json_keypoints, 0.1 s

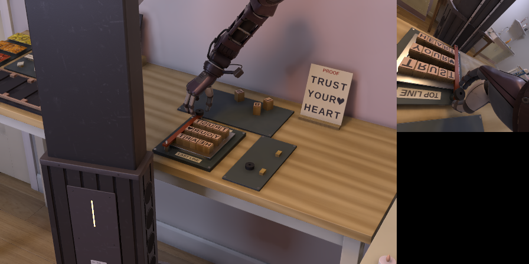R 263 -167 873, 0 0 -100, -71 71 0, 34, tips 13 16 104, 20 63 105, 5 63 105, -8 34 56, -18 33 50. Base. Camera -1359 -616 1858, 81 23 -53, 27 -96 -1
{"arm": {"points": [263.1, -167.0, 992.5, 282.0, -185.9, 872.5, 243.8, -147.5, 872.6], "thumb": [12.6, 15.9, 104.3], "index": [19.7, 62.8, 104.9], "middle": [5.4, 62.5, 105.3], "ring": [-8.1, 34.0, 55.5], "little": [-18.0, 33.0, 50.2]}, "base": [0.0, 0.0, 0.000]}

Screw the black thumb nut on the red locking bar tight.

{"arm": {"points": [263.3, -165.9, 992.2, 281.5, -184.2, 872.1, 244.7, -147.0, 872.2], "thumb": [12.6, 18.3, 104.3], "index": [19.7, 60.3, 104.9], "middle": [5.4, 60.0, 105.3], "ring": [-8.2, 34.2, 55.4], "little": [-17.8, 32.3, 49.9]}, "base": [-0.1, 0.0, 0.000]}
